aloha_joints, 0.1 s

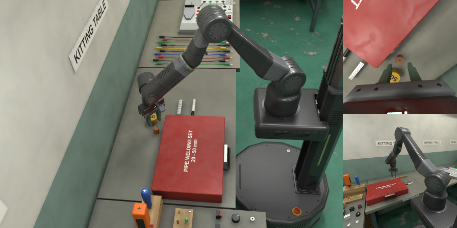R joints -19 52 75 0 53 61, 618 120 78, 0 0 -100, 67 74 0, 42. Torso joints 435. Base. Camera 313 1118 1191, 15 -68 -72, -99 -12 -9
[-0.325, 0.909, 1.308, 0.001, 0.925, 1.061, 0.38, 0.435, 0.000, 0.000, 0.000]

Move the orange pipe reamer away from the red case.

[-0.324, 0.916, 1.310, 0.001, 0.915, 1.060, 0.38, 0.435, 0.000, 0.000, 0.000]
